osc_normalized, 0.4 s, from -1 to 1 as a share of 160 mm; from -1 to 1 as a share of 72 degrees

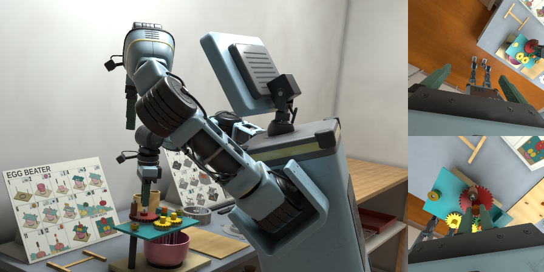R 507 -201 1023, -1 -1 -100, 50 -86 0, 17. L 406 161 1332, 0 0 -100, 0 -100 0, 110. Base. Camera -104 1510 1544, 24 -96 -16, -96 -26 9

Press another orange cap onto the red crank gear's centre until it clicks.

[0.001, -0.002, -0.018, 0.000, 0.000, 0.000, 1.00, 0.000, 0.000, 0.000, 0.000, 0.000, 0.000, -1.00, 0.000, 0.000, 0.000]
